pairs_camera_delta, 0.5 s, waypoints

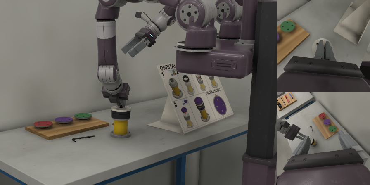R -42 -171 1926, -74 67 -10, -32 -21 92, 94. L -68 38 1808, 18 47 87, 96 9 -25, 9. Base. Camera 1423, 3 -98 -22

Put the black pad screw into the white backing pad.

R: position x=+0 y=+0 z=+0 | L: position x=+0 y=+6 z=+1 rotation rx=-0.2 ry=-0.1 rz=+0.0 grip=-9 | base forward=+0 left=+0 turn_left=+0.0
